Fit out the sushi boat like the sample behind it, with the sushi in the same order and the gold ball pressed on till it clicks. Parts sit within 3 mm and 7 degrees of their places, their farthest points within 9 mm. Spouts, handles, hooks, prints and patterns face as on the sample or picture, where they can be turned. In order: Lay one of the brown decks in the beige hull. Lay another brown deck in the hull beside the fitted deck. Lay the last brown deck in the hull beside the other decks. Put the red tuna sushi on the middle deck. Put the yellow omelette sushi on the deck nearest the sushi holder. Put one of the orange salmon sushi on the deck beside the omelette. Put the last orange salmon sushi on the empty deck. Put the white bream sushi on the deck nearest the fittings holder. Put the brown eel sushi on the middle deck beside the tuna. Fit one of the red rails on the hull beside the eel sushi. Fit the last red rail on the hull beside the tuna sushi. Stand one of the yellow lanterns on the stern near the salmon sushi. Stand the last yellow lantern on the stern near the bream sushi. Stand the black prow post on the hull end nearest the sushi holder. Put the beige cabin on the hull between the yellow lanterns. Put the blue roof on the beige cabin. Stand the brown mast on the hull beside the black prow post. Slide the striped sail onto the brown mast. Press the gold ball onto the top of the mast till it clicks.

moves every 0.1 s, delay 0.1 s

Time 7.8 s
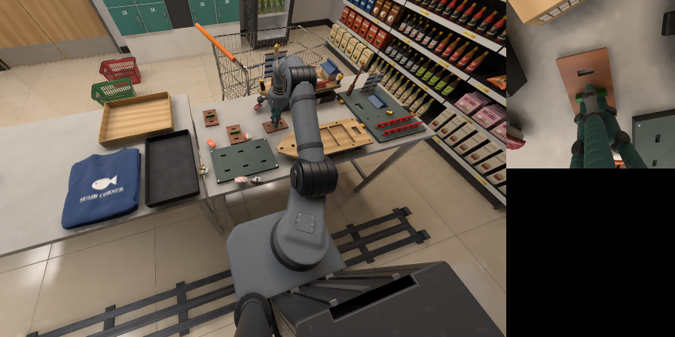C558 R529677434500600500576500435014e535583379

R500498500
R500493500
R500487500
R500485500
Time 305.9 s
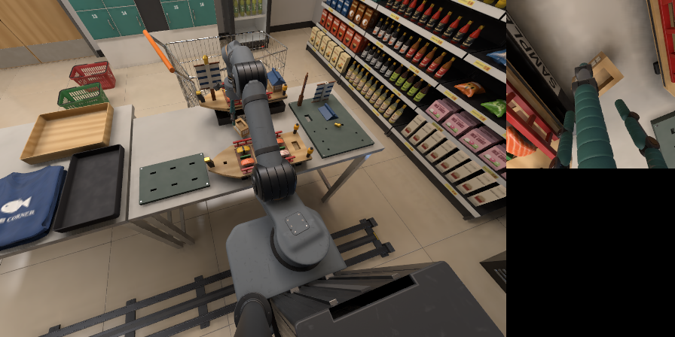C558 R480660426499600499555500417083e496576371

hold
hold
hold
R499511501500500500494
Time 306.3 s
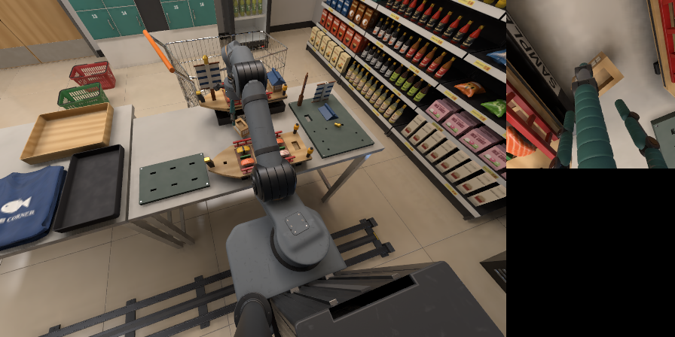C558 R480660426499600500555500417083e496575371

R499522501
R499523501
R500517501
R500509500
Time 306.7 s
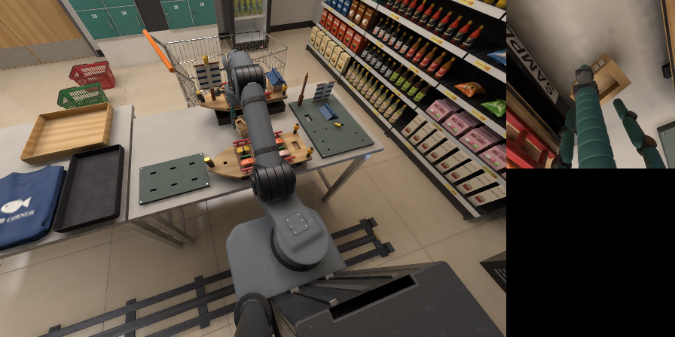C558 R480669426499600499555500417077e496579372

hold
hold
R500500500500500500460
R500500500500500500460
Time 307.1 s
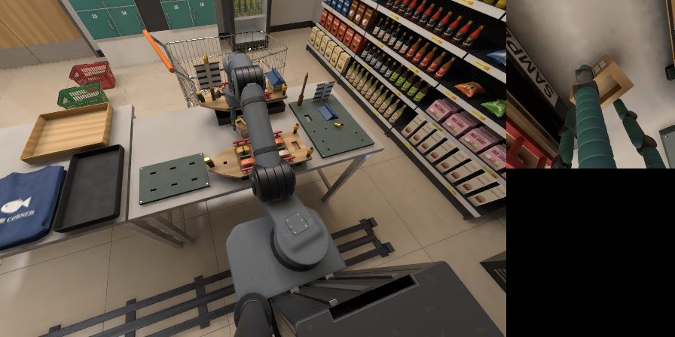C558 R480669426499600500555500417075e495579372

R500500500500500500460
R500500500500500500460
R500500500500500500460
R500500500500500500460
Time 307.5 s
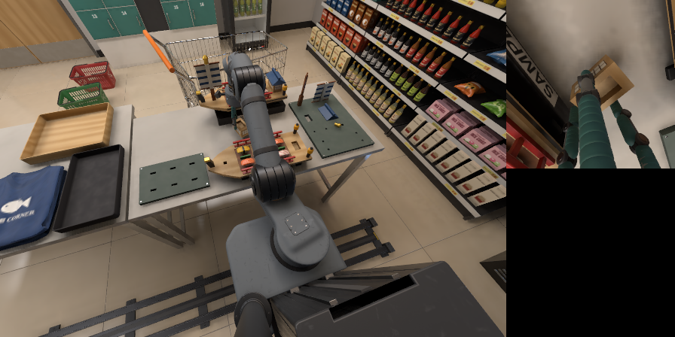C558 R480669426499600500555500417059e495579372

R500500500500500500460
R500500500500500500460
hold
hold
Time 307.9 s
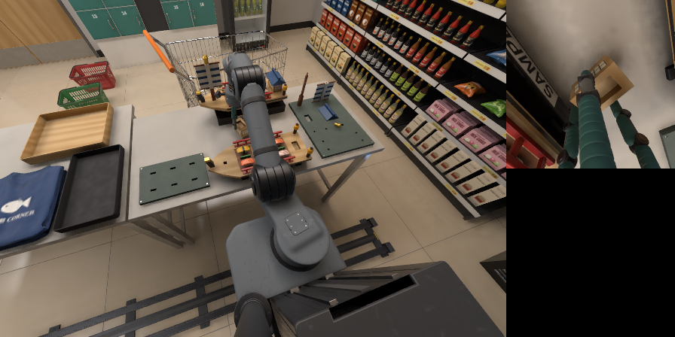C558 R480669426499600500555500417058e496579372

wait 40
R500499500
R500493500
R500487500
R500485500
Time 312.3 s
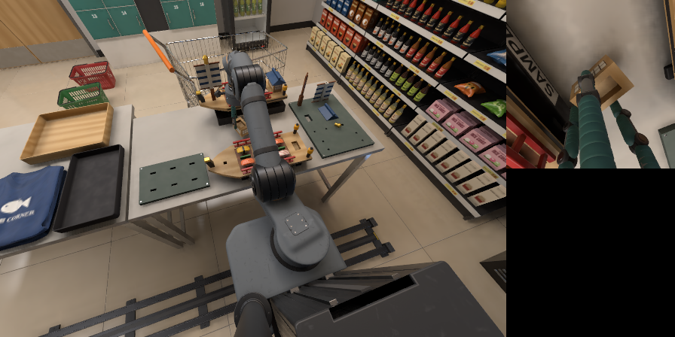C558 R480666426499600500555500417058e496578372

R500486500
R500492500
hold
hold
